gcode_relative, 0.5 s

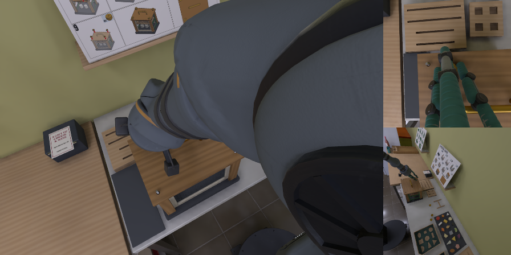R 523 273 224, 56 10 -82, 56 -78 28, 32. Base. Camera 192 273 670, 53 -19 -82, -46 -89 -9

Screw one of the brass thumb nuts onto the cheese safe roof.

G91 G1 X-0.1 Y-1.0 Z-4.4 A0.0 B0.0 C0.0 S0.0
